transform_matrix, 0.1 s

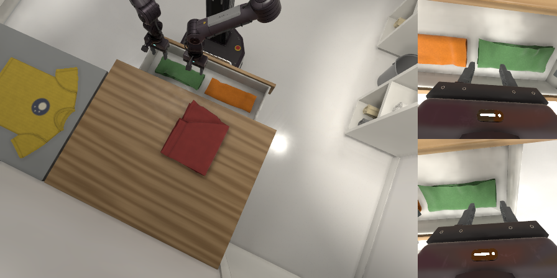R 495 -88 855, 11 0 -99, -1 -100 0, 57. L 495 117 854, 11 -1 -99, 0 -100 0, 57. Base. Camera 1005 422 2011, -18 -8 -98, -42 91 0
right matrix: 0.994 -0.005 0.105 0.495 -0.005 -1.000 -0.002 -0.088 0.105 0.001 -0.994 0.855; gripper: 0.057
left matrix: 0.994 -0.005 0.105 0.495 -0.004 -1.000 -0.005 0.117 0.105 0.005 -0.994 0.854; gripper: 0.057
base: 0.000 0.000 0.000

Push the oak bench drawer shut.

right matrix: 0.995 -0.005 0.104 0.483 -0.005 -1.000 -0.002 -0.096 0.104 0.001 -0.995 0.866; gripper: 0.061
left matrix: 0.994 -0.005 0.112 0.476 -0.005 -1.000 -0.002 0.121 0.112 0.001 -0.994 0.862; gripper: 0.054
